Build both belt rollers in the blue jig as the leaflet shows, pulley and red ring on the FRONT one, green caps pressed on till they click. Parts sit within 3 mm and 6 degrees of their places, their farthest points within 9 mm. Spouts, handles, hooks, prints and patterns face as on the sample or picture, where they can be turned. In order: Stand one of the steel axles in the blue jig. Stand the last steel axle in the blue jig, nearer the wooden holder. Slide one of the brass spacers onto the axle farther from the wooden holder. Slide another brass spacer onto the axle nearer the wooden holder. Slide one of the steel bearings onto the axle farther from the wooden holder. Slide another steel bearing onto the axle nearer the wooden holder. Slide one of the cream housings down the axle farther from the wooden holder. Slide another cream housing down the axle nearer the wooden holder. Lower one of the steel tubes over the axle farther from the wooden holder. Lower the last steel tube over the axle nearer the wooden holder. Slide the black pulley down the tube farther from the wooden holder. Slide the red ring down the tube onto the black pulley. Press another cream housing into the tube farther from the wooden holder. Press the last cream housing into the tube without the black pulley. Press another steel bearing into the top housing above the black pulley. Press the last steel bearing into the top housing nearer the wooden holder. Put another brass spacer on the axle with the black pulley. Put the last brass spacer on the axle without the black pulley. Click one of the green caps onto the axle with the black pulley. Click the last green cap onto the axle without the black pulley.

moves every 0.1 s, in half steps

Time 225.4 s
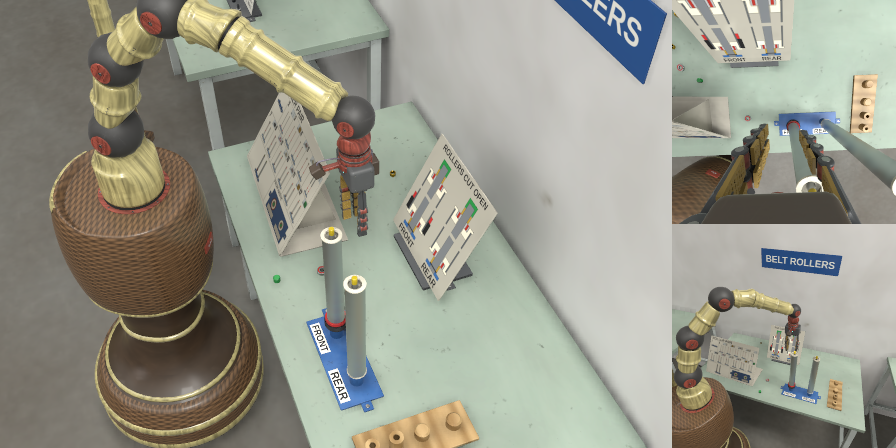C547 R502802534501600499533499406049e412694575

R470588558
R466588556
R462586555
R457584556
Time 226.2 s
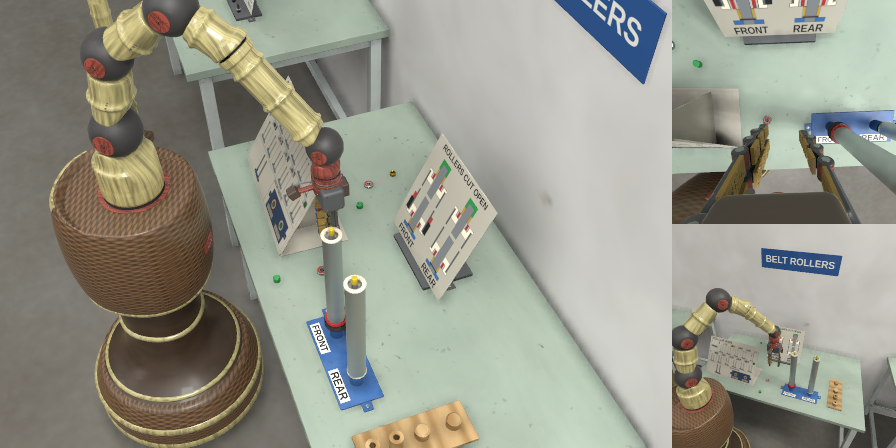C547 R486841558501600499533499406049e414698581

R462590549
R467592544
R474592538
R486580525500500500500
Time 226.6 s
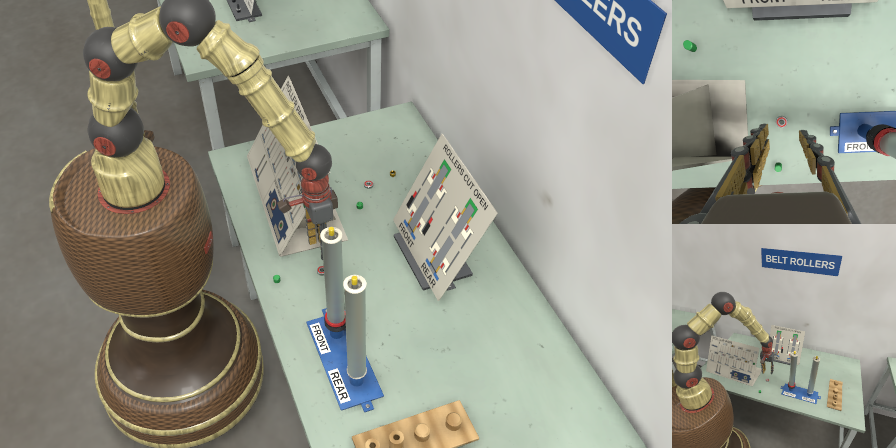C547 R479861568501600500533499406049e421706583

R495562515
R500534506
R499512502
hold
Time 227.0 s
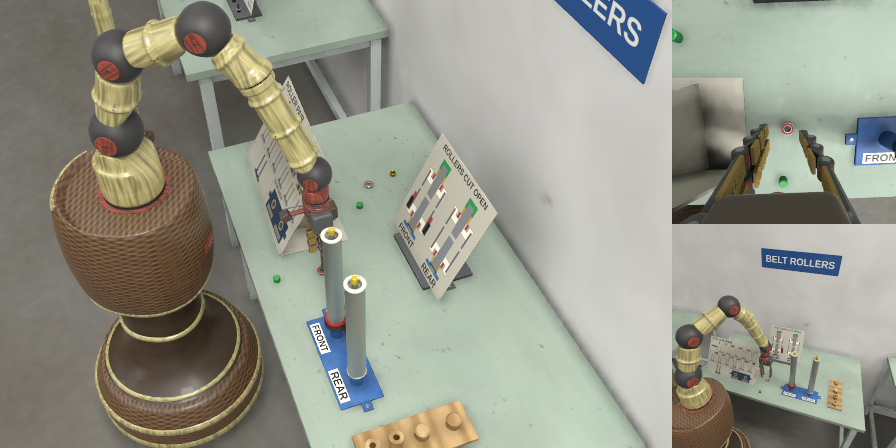C547 R479871570500600499533499406049e427711583

R498498499
hold
hold
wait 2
R497498497
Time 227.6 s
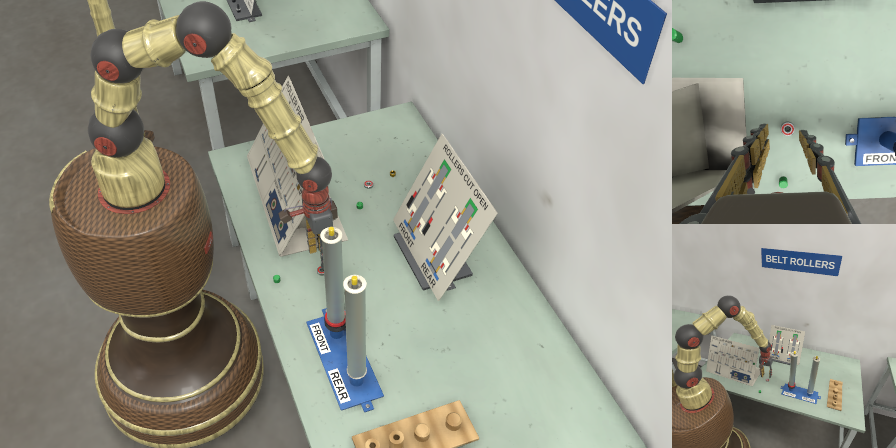C547 R479871570501600499533499406049e427711583

hold
hold
hold
R500504494
R501514490
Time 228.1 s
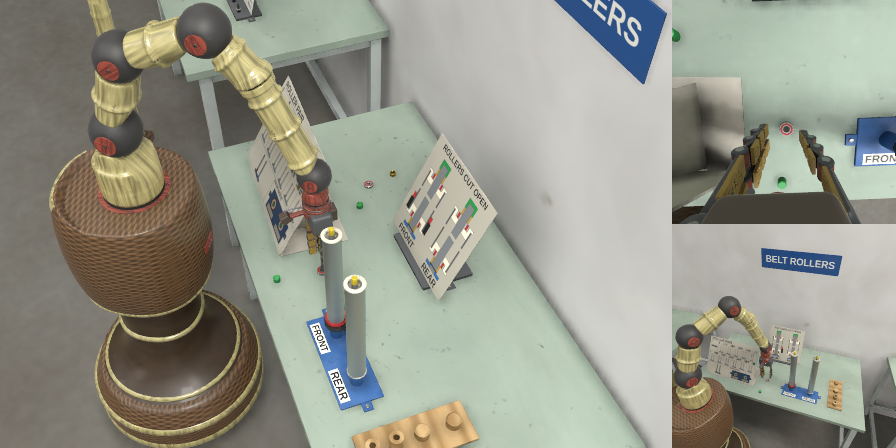C547 R479872569500600499533499406049e427712582

R502532488
R501544490500502500486
R500540494
R499524497
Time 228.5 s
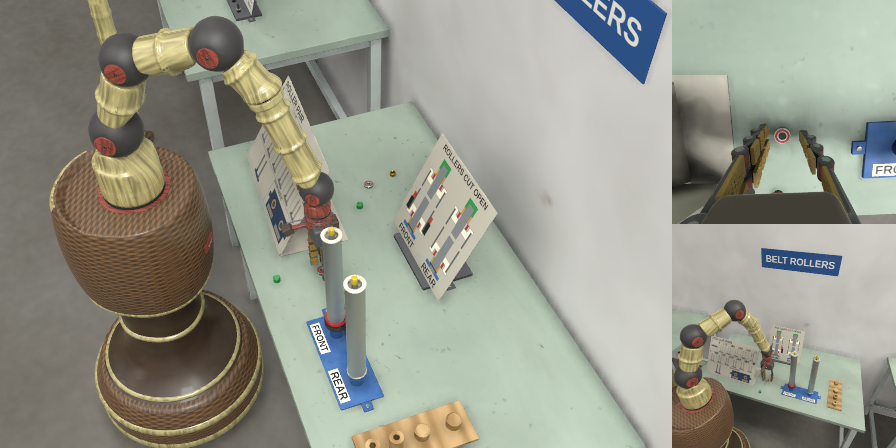C547 R480881567500600500532500405049e432718580

R498508499
hold
hold
R498498499500500500478
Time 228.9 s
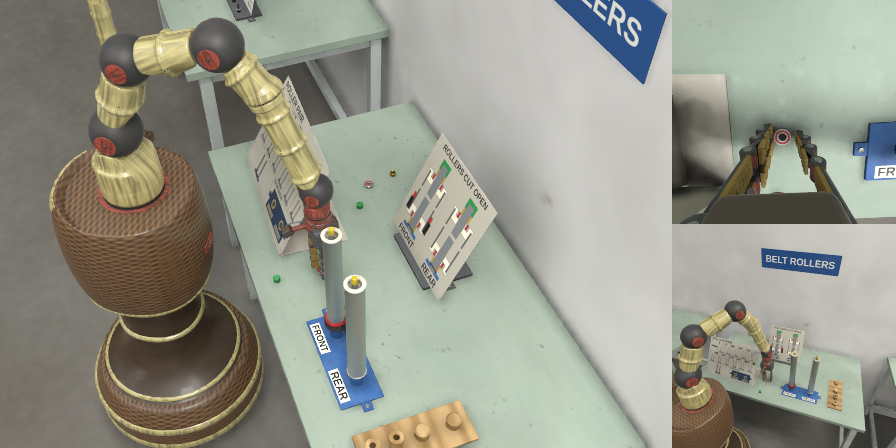C547 R480881567500600499532499405034e433719580

hold
hold
R498496499
hold
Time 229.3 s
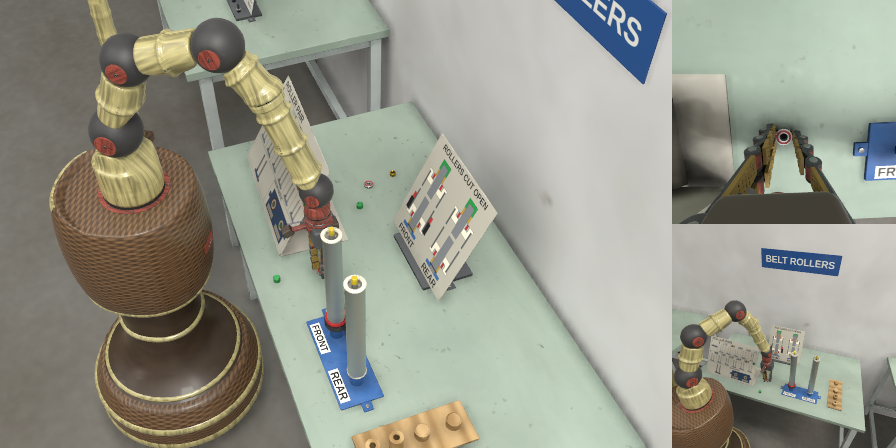C547 R480881567500600499532499405026e433719580

hold
hold
hold
R498484499
R498466499
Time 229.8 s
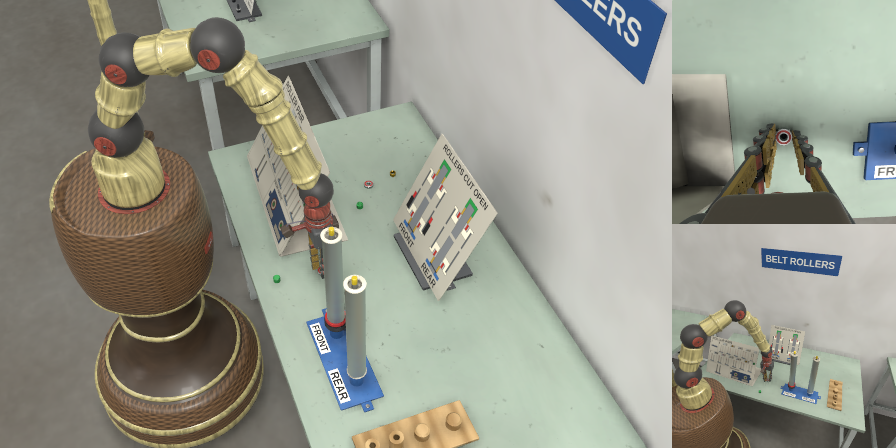C547 R480881567500600499532499405026e433718580

R501438498
R499416496
R501398490
R505390485
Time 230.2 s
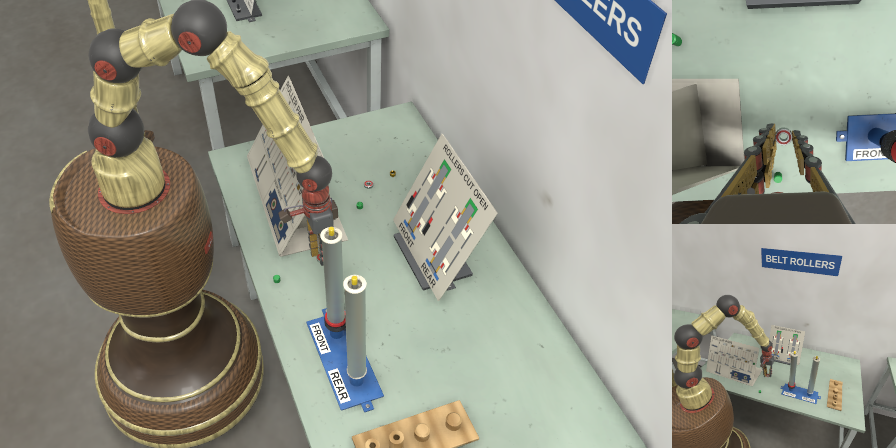C547 R480865566501600499532499405026e423708582

R508386481
R507388479
R507388477
R507386477
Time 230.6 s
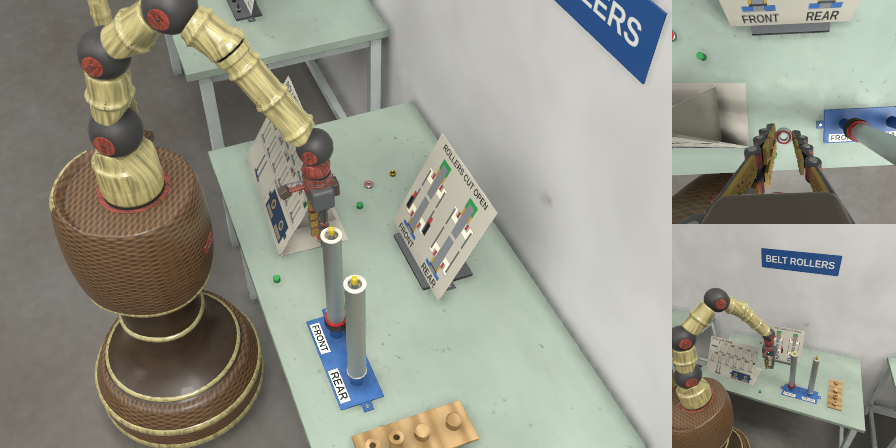C547 R482841562501600499532499405026e411697583

R508386475
R508388475
R508388473
R509390471
